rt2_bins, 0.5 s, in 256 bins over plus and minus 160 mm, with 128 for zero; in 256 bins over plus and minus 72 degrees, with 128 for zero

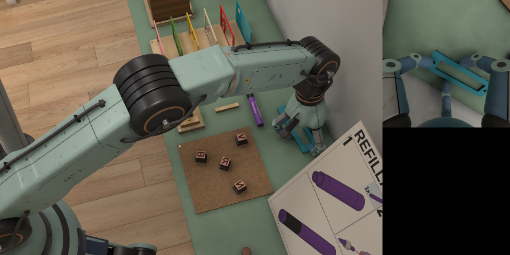R 544 309 5, 6 -12 -99, -45 88 -14, 51, tips 0 -34 135, 29 17 135, -29 17 135. Base. Camera 403 -239 963, -11 50 -86, 99 11 -7

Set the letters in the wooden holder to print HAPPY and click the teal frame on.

0 128 129 128 128 128 128 251 128 139 123 113 119 119 143 120 119 128 128 128
